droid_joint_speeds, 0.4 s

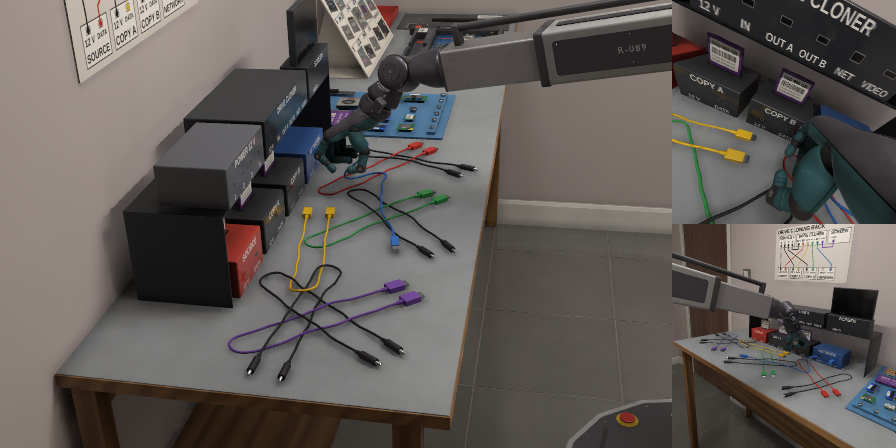R joints 4 77 160 22 -45 -13, 770 28 53, -6 24 -97, 100 6 -4, 7, tips 18 30 104, 18 66 105, 7 36 87, -9 32 78, -18 32 70. Torso joints 697. Base. Camera 117 1509 777, 37 -81 -46, -92 -39 -4

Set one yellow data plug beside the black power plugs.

[-0.15, -0.02, 0.019, 0.14, -0.11, -0.47, 0.93, 0.000, 0.000, 0.000, 0.000, 0.000, 0.000, 0.000, 0.000, 0.000, 0.000, 0.000, 0.000, 0.000, 0.000, 0.000, 0.000, 0.000, 0.000, 0.000]
